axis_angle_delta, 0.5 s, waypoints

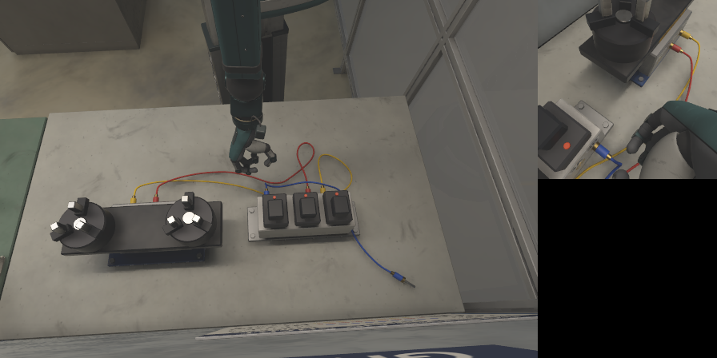R 433 -100 144, 41 49 -77, -9 -82 -57, 13, tips 18 27 106, 18 66 108, 7 43 74. Base. Camera 751 -184 844, -38 11 -92, 30 95 -1

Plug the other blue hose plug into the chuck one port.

position: 9.6 6.9 3.8; rotation: -0.21 -0.17 0.96 23.5; thumb: 0.0 0.0 0.0; index: 0.0 0.0 0.0; middle: 0.0 0.0 0.0
base: 0.0 0.0 0.0
